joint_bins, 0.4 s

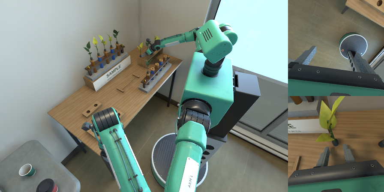R joints 69 83 -91 91 66 -24 28, 626 -621 978, 71 -4 -70, -6 -100 0, 38. L joints 5 91 20 129 107 -108 42, 365 432 1222, 0 0 -100, 0 -100 0, 110. Torso joints 731. Base. Camera 157 639 1852, 23 -62 -75, -94 -35 0

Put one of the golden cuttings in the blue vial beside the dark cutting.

143 125 110 124 129 130 129 88 128 129 128 128 128 129 128 255 127 128 128 128
